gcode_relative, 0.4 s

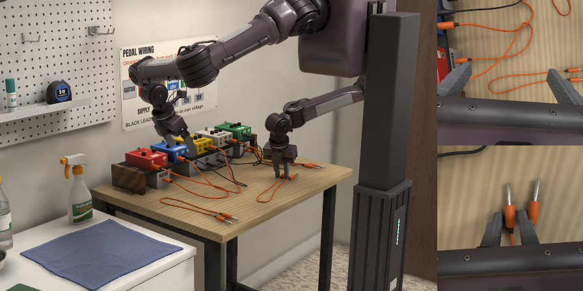R 324 -124 15, 7 -30 -95, -97 -25 1, 23. L 445 265 182, -10 -46 -88, -98 21 0, 110. Base. Camera -833 1639 741, 61 -74 -28, -77 -64 1

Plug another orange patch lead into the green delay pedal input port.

T1 G91 G1 X-0.3 Y-0.2 Z0.6 A0.0 B0.0 C0.0 S0.0
